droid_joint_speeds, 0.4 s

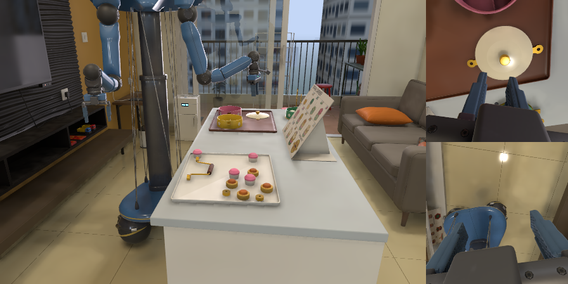R joints 9 4 111 0 -112 -9, 451 -271 958, 5 0 -100, 0 -100 0, 94. L joints 88 8 109 0 -112 142, 94 623 975, 0 8 -100, -77 64 5, 30. Torso joints 776. Base. Camera 1995 14 1361, -93 16 -34, 18 98 -1

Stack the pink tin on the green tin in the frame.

[0.00, 0.00, 0.00, 0.00, 0.00, 0.00, 0.00, 0.27, -0.50, 0.28, 0.00, 0.08, 0.34, 0.71, 0.000, 0.000, 0.000, 0.000]
